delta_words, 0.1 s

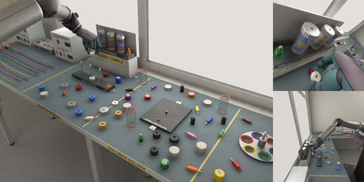R -256 528 1206, 0 100 0, 100 0 -8, 24, tips 15 27 125, 23 65 125, 6 66 126, -10 42 58, -22 41 53. Base. Camera 665, -2 55 84, 100 4 0

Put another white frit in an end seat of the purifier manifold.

R left 17 up 14 near 15 ccw 13 close 15t500507499i500497500m500496498r500500500l501500500 B500500500
